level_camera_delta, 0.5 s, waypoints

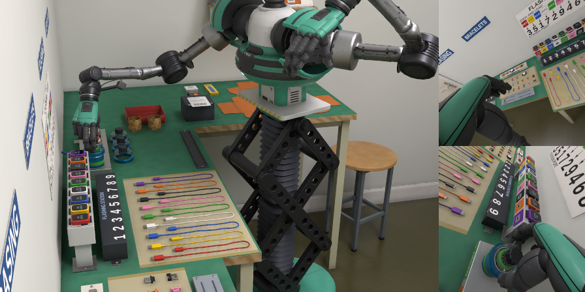R -399 728 1708, 0 100 1, -1 1 -100, 54, tips 15 12 125, 24 81 126, 6 82 126, -10 40 66, -22 39 60. L 206 356 1292, 0 100 0, 88 0 48, 96, tips 15 12 123, 21 -106 124, 4 -106 125, -13 -107 122, -28 -104 102. Base. Camera 1634, 0 39 92, 100 0 0

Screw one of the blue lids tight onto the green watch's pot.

R499501499500623500482t502531494i498482498m499482496r500500495l501500496 L500500501 B500500500
